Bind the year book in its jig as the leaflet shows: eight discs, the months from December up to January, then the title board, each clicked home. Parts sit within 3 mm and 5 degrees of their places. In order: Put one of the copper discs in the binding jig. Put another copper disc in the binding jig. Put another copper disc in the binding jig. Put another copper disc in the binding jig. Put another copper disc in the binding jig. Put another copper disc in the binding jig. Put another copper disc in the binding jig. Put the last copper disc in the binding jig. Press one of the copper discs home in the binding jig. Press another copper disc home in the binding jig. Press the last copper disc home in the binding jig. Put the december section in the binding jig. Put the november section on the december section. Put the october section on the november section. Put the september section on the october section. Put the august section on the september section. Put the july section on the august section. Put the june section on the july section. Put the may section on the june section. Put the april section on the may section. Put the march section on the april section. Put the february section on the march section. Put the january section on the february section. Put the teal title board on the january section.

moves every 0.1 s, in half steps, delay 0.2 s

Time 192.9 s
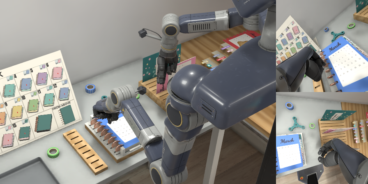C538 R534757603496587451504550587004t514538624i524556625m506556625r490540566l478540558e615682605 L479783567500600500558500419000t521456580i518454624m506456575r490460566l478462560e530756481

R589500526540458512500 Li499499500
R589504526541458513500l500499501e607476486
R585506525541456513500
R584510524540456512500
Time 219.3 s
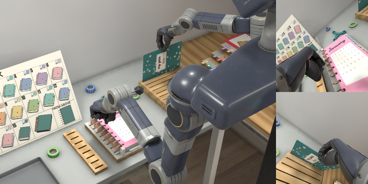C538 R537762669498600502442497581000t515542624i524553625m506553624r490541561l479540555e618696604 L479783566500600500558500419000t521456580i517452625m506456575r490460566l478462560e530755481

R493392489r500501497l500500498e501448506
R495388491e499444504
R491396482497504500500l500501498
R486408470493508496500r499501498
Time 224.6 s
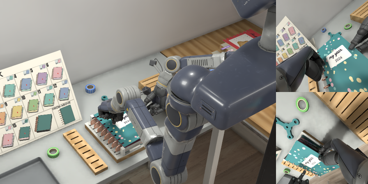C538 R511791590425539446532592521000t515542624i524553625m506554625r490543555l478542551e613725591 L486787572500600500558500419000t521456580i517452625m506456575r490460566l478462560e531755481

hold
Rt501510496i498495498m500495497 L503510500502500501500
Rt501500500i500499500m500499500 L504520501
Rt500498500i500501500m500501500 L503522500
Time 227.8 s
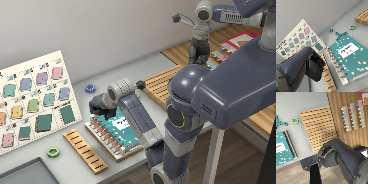C538 R559749606478574437524567570008t515536624i524559625m506559625r490540566l479539559e641690603 L479767555500600500558500419000t521456580i518453624m506456575r490460566l478462560e532756478

hold
hold
hold
hold
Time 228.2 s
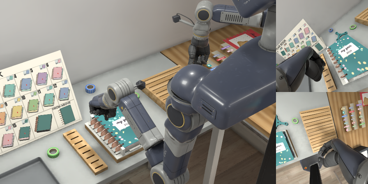C538 R559749606478574437524567570008t515536624i524559625m506559625r490540566l479539559e641690603 L479767555500600500558500419000t521456580i518453624m506456575r490460566l478462560e532756478

done
